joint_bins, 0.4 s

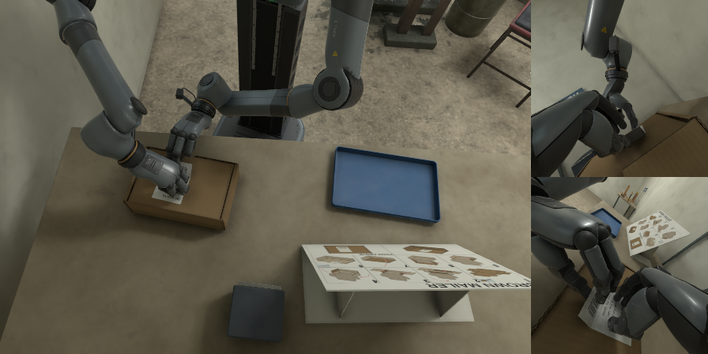R joints 51 40 -61 87 89 -56 -46, 559 -31 94, 0 0 -100, 1 100 0, 28, tips 17 23 123, 25 68 124, 6 68 124, -13 40 66. L joints 45 23 -102 89 -43 -93 123, 504 -43 113, 77 -1 -64, -64 -4 -77, 12, tips 16 -29 124, 24 -57 124, 6 -58 125, -13 -42 58. Torso joints 728. Base. Camera 839 282 921, -42 -11 -90, -34 94 5

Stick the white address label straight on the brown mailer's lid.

128 128 128 129 128 128 128 84 128 128 128 128 129 128 128 129 129 128 128 128 126 128 128 130 127 125 127 60 128 130 128 128 126 128 128 126 128 128 129 133 128 128 128 128
